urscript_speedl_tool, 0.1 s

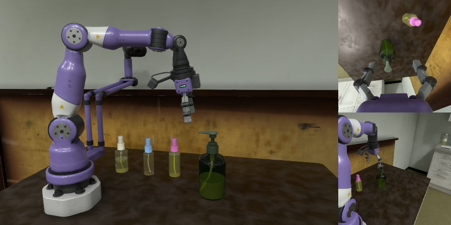R 60 126 644, 18 98 9, 18 -12 98, 82. Camera 347, 0 17 99, 100 1 0

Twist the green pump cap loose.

speedl(in_tool([-0.102, -0.024, 0.030, 0.23, 0.21, 0.62]), a=5)
rq_move(0)
